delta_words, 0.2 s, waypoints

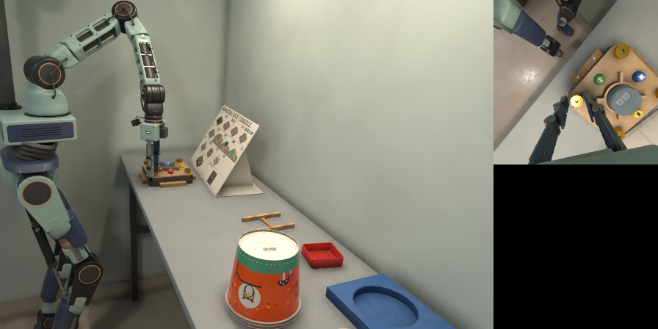R -317 481 1349, -1 100 0, 17 1 99, 36. Base. Camera 543, 2 31 95, 100 -7 0

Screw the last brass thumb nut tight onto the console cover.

R away 1 ccw 1 B500500500
